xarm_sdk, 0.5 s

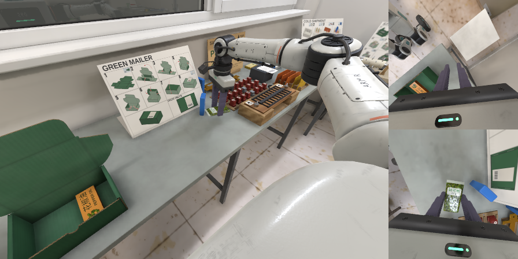R 534 -491 70, 1 0 -100, 95 -31 1, 51. L 424 347 152, -1 -1 -100, 45 89 -1, 24. Base. Head -38 42. Camera 136 -51 475, 59 -46 -67, -61 -79 0
right.set_servo_cartesian([533.9, -490.9, 69.6, 179.6, -0.2, 71.8])
right.set_gripper_position(339)
left.set_servo_cartesian([423.7, 347.3, 151.6, -179.5, -0.4, 153.3])
left.set_gripper_position(159)
base.move(0.0, 0.0, 0.0)
head.move(-37.9, 42.1)

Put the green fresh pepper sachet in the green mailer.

right.set_servo_cartesian([512.2, -403.0, 124.1, 180.0, 0.1, 88.5])
right.set_gripper_position(268)
left.set_servo_cartesian([423.8, 347.2, 151.5, -179.6, -0.5, 153.4])
